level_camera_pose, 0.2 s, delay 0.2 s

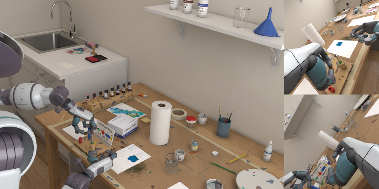R -155 996 1357, -17 4 98, 98 5 17, 21, tips 24 29 133, 25 87 135, 8 55 93. L -253 992 1501, 8 100 -5, -99 7 -10, 0, tips 24 -42 133, 27 -71 135, 9 -54 82. Base. Camera 1854, 2 44 90, 100 -5 0
R461749589483504598598505517021t500500500i500500500m500500500 L437748625508600495401507490000t500500500i500500500m500500500 B500500500

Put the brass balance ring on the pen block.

L445740618508600495401507490000t501495498i501504498m500500498
